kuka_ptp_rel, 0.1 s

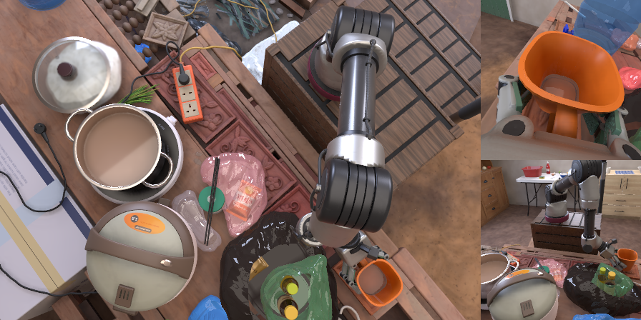R joints -39 56 122 130 54 3, 534 399 56, 3 82 -57, 100 -4 -1, 91. Camera 730 100 1308, -9 -13 -99, -78 62 -1

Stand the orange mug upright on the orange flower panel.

PTP_REL {A1 0.02, A2 0.71, A3 -0.37, A4 0.17, A5 0.22, A6 -0.31}
GRIP(81.2)
